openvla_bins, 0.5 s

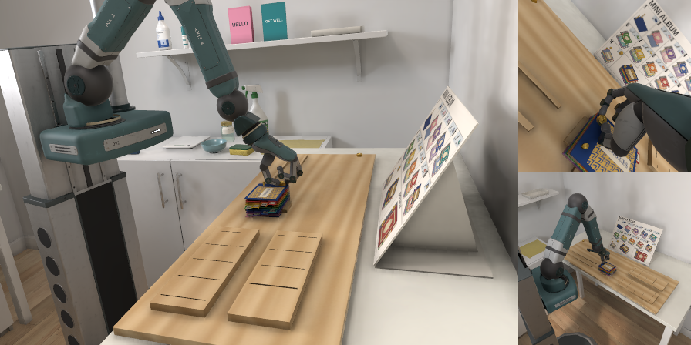R 58 35 1024, 3 95 32, 98 3 -21, 1, tips 10 35 107, 26 58 109, 6 45 69. Base. Camera 414, -9 -95 -31

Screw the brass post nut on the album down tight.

128 128 128 128 128 128 0 131 129 127 126 129 128 128 128 128 128 128 128
